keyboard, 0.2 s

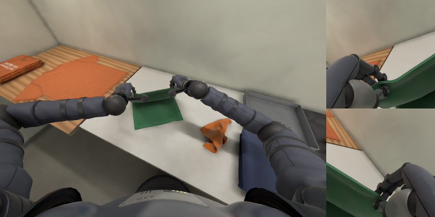R 57 424 483, -21 90 37, -27 -42 87, 2, tips 16 42 122, 21 59 126, 4 58 126, -13 52 122, -28 53 109. L -166 422 424, 2 90 43, 17 42 -89, 0, tips 21 -47 122, 26 -59 126, 4 -50 122, -13 -50 121, -27 -53 109. Base. Head 0 52. Camera 567, 0 78 62, 100 0 0

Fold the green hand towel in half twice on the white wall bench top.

R> d4 f15 s18 i2 x2 L> d4 f15 s20 i2
